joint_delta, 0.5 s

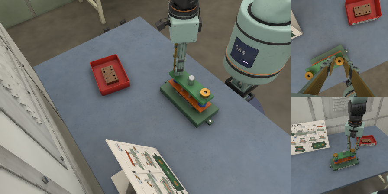R joints 7 28 142 -1 11 -151, 500 -55 159, 0 0 -100, -57 -82 0, 37. Torso joints 220. Base. Camera 929 376 790, -31 -50 -81, -81 59 -6

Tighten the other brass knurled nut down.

R501499500505501810488 B500500500
